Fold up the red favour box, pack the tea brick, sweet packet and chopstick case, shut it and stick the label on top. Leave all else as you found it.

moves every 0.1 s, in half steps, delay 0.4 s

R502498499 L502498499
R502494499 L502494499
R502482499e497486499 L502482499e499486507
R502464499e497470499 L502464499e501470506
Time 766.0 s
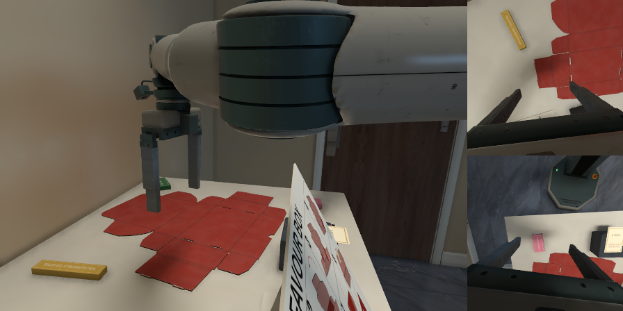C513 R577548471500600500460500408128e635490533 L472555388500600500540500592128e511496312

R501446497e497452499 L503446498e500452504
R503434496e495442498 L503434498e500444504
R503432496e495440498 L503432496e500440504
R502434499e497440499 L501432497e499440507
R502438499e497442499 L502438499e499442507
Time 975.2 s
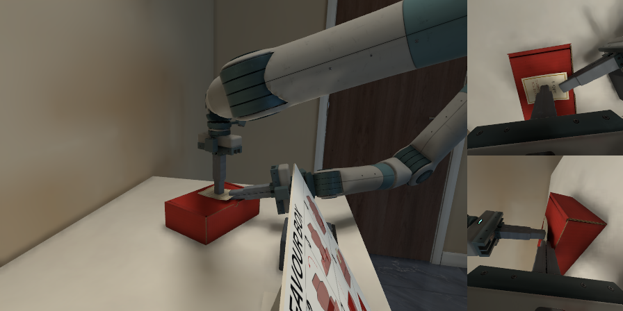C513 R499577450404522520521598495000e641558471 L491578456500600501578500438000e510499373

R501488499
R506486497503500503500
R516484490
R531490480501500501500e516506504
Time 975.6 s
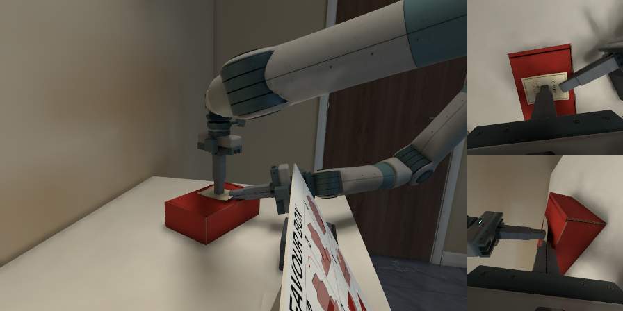C513 R499577450405522520521598494000e640558471 L491578456501600501578500438000e510499374

R547490473500492497500
R558486470496482493500 L499506499
R558480485493468487500 L494488503
R562478489490456482500 L487470510
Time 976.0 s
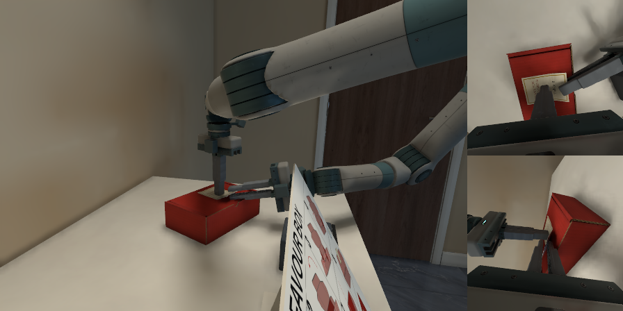C513 R498575450404521520521598495012e640558471 L491579456501600500578499438000e510499374

R566474493490448479500 L466470525
R569472493490446479500 L455480540
R555478496492460483500 L460506534
R535486499 L476524521
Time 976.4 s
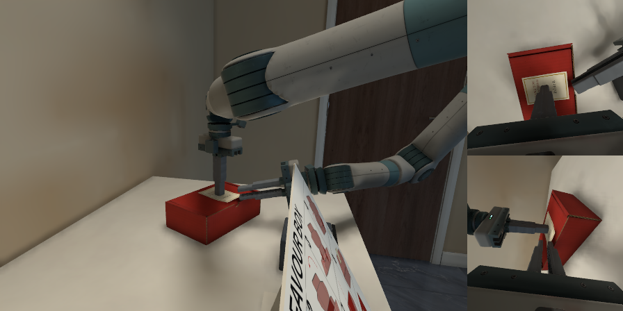C513 R506574445404524513524597496012e645557478 L491579456500600500578500438000e510499374

L490524507
R506496497499496499500 L499512499
L510488490
L523472480
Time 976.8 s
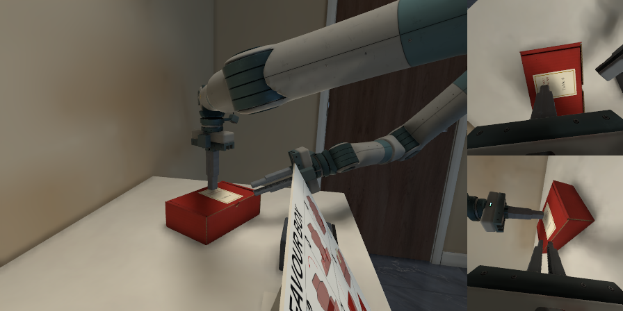C513 R516570445407534487535594499012e648544502 L485576461501600500578499438000e512497380

L547470462
L569476445
L579494438e480508424
R501498499 L575508442
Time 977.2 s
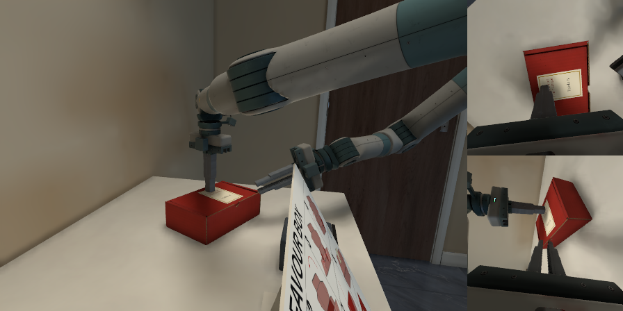C513 R518569444408536482537593499012e648541505 L484578462500600500578500438000e513498382

L552522459
L531532477
L514528492
hold
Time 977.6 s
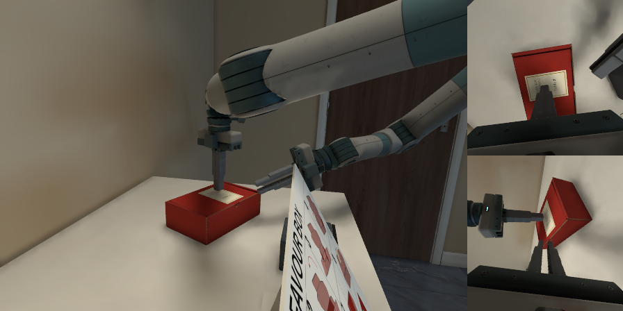C513 R517569444408536482537593499012e648540506 L492575455499600501578501438000e509498371

hold
hold
hold
R525480528501500490531 L501478499
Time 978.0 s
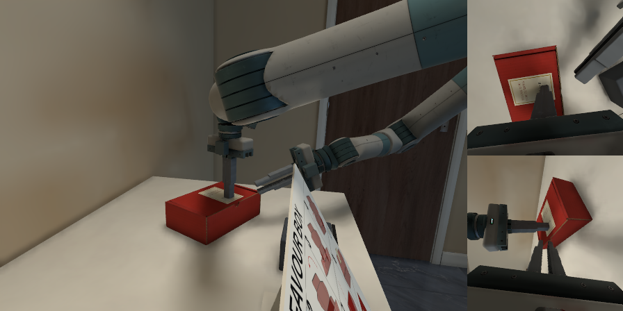C513 R517569444408536482537593499012e648540506 L498579450500600500578500438000e509501366

R552464558504500482540 L499450496500500500525
R575454589506500475540 L487424479
R588458599506498475540 L472412458500500500540
R593464602504498476540 L452424426500500500540
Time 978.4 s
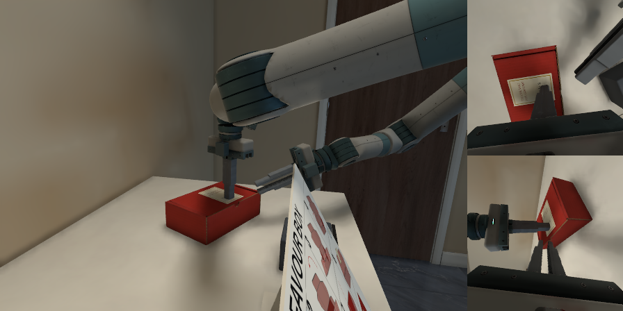C513 R517569444408536482537593499012e648540506 L498579450500600500578500438000e509501366

R593468605504500476537 L432440401500500500540
R593472605504500476500e568382585 L422458385499500499540
R592474606504500476500e571380576 L417466380499500499540
R595474606503500477500e573376568 L415470378500500500523
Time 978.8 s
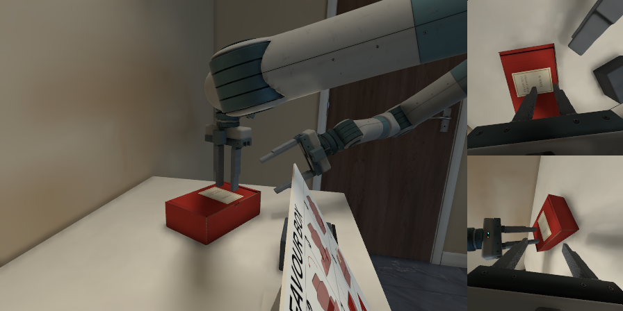C513 R528563457413547483548588501103e652528519 L496569447500600500578500438057e507497363

R596472608504500476500e576378560 L415470378
R596470608504500473500e571372551 L415468378
R590470602506500472500 L420468385
R566476572503500477500 L441476415
